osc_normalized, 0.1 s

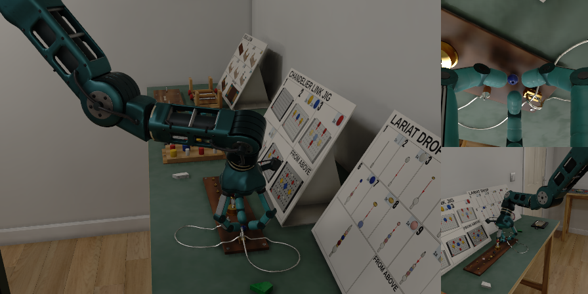R 512 -125 17, 2 -4 -100, -5 -100 4, 21, tips 0 -19 137, 16 9 137, -16 9 136. Camera 344 -913 505, 14 92 -35, 99 -16 -2

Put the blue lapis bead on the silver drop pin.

[0.003, 0.001, -0.012, -0.005, -0.015, 0.000, 0.72, 0.000, 0.000, 0.000, 0.000, 0.000, 0.000, 0.000, 0.000, 0.000]
